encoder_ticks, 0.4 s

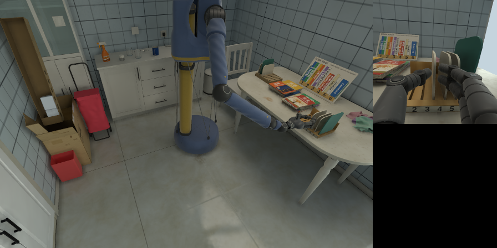R joints 0 57 -26 76 16 32 149, 805 -628 852, 92 38 1, 38 -92 -1, 14, tips 0 -19 177, 15 17 178, -15 17 178. Torso joints 817. Base. Camera -89 -1807 1754, -2 77 -64, 100 3 1
2053,2695,1749,2913,2226,2416,3745,14,0,-19,177,15,17,178,-15,17,178,817,0,0,2048

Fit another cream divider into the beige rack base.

1956,2728,1770,3010,2289,2375,3751,14,0,-19,177,15,17,178,-15,18,178,817,0,0,2048
